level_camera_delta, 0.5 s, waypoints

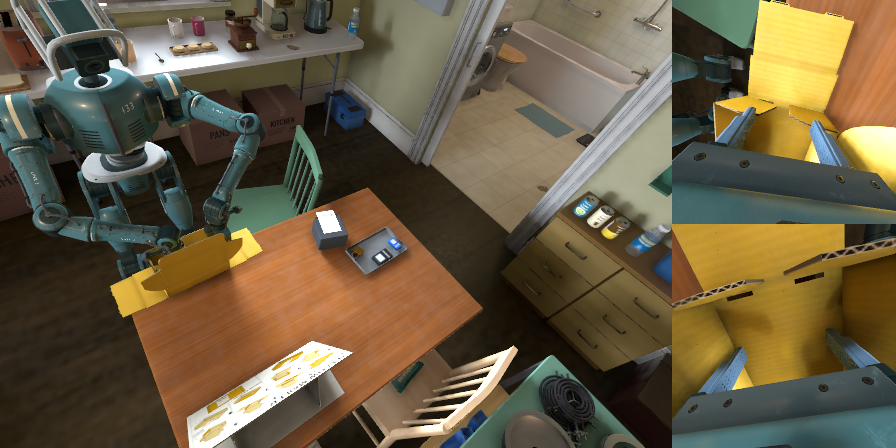R -388 1132 659, 1 100 1, -60 0 80, 110. L -267 1063 753, -5 100 8, 58 9 -81, 76. Base. Camera 1147, 12 76 64, 99 -16 0

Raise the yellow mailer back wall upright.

R499511498500502500501 L507513494493500495490 B500500500
